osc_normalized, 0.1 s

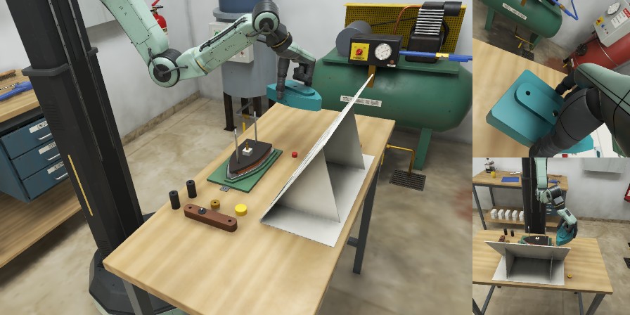R 641 59 1006, 1 -10 -100, 72 69 -6, 69, tips 19 -4 150, 19 115 150, 8 54 76, -14 52 67. Base. Camera 693 -1002 1433, -20 82 -54, 98 20 -7

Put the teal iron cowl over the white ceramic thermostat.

[-0.090, -0.134, 0.051, 0.015, 0.013, -0.208, 0.06, 0.000, 0.000, 0.000, 0.000, 0.000, 0.000, 0.000, 0.000, 0.000, 0.000, 0.000, 0.000, 0.000, 0.000, 0.000]
